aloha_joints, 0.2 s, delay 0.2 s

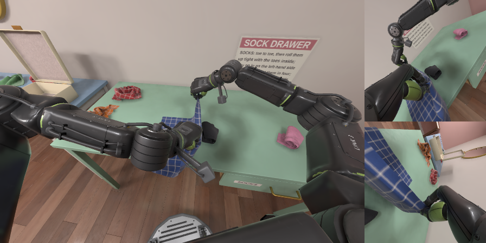R joints 86 50 -79 91 84 -52 -39, 609 -209 368, 47 -17 -87, 34 94 0, 0, tips 14 42 125, 22 49 125, 7 49 126, -12 47 121, -27 49 109. L joints 100 14 -93 132 47 -72 83, 327 -105 371, 17 -16 -97, -68 70 -23, 0, tips 13 -50 120, 17 -57 126, 4 -55 125, -12 -49 122, -27 -51 109. Torso joints 395. Base. Head -12 45. Camera 103 -19 728, 69 -15 -71, -21 -98 0
[1.747, 0.253, -1.617, 2.311, 0.815, -1.256, 1.448, 0.00, 0.013, -0.050, 0.120, 0.017, -0.057, 0.126, 0.004, -0.055, 0.125, -0.012, -0.049, 0.122, -0.027, -0.051, 0.109, 1.504, 0.875, -1.375, 1.588, 1.465, -0.907, -0.675, 0.00, 0.014, 0.042, 0.125, 0.022, 0.049, 0.125, 0.007, 0.049, 0.126, -0.012, 0.047, 0.121, -0.027, 0.049, 0.109, 0.395, 0.000, 0.000, 0.000, -0.209, 0.786]

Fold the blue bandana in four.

[1.759, 0.278, -1.603, 2.320, 0.840, -1.247, 1.431, 0.00, 0.018, -0.071, 0.108, 0.020, -0.036, 0.117, 0.005, -0.046, 0.121, -0.012, -0.049, 0.122, -0.027, -0.051, 0.109, 1.515, 0.860, -1.375, 1.585, 1.449, -0.913, -0.662, 0.00, 0.020, 0.076, 0.106, 0.018, 0.030, 0.116, 0.005, 0.039, 0.120, -0.012, 0.047, 0.121, -0.028, 0.050, 0.109, 0.395, 0.000, 0.000, 0.000, -0.208, 0.786]
